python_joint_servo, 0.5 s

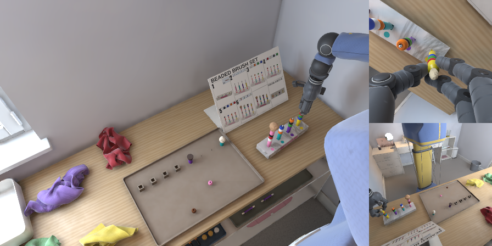R joints 45 87 -66 99 -69 -5 165, 527 -738 159, 1 1 -100, 43 -90 -1, 1, tips 0 -14 177, 15 17 177, -15 0 174. Torso joints 883. Base. Camera 133 215 1258, 50 -36 -79, -64 -77 -6
arm.servo_j([0.791, 1.514, -1.157, 1.725, -1.205, -0.092, 2.878])
arm.gripper.move(0.001)
arm.move_thumb(0.000, -0.014, 0.177)
arm.move_index(0.015, 0.017, 0.177)
arm.move_middle(-0.015, 0.000, 0.174)
torso.move(0.883)
base.move(0.000, 0.000, 0.000)

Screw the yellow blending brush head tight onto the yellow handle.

arm.servo_j([0.793, 1.514, -1.155, 1.722, -1.208, -0.095, 2.890])
arm.gripper.move(0.024)
arm.move_thumb(0.000, -0.023, 0.175)
arm.move_index(0.015, 0.024, 0.177)
arm.move_middle(-0.015, 0.025, 0.178)
